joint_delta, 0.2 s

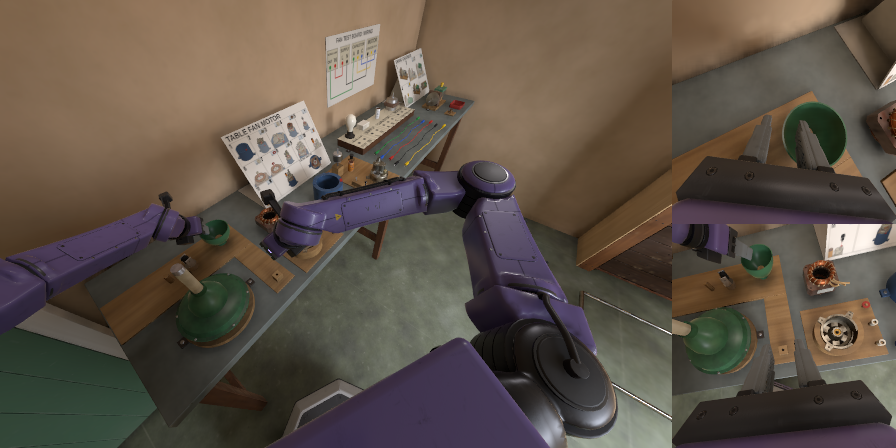R joints 96 40 85 123 39 80 39, 493 -30 967, 52 26 -82, 46 -89 0, 30. L joints 102 25 50 67 82 39 30, 731 187 864, 56 -8 -82, -15 -99 0, 35. Torso joints 718. Base. Camera 122 -32 1432, 60 -27 -75, -41 -91 0

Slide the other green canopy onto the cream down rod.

L485491504480503493496500
